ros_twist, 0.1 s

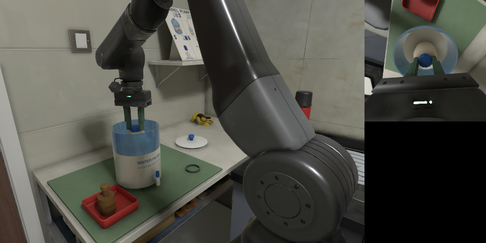R 598 20 206, 0 1 -100, 77 64 0, 34. Camera -67 288 439, 78 -54 -30, -57 -82 -1

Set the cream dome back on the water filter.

twist: {linear: {x: 0.003, y: 0.004, z: -0.002}, angular: {x: 0.00, y: 0.00, z: -2.02}}
gripper: {position: 0.000}
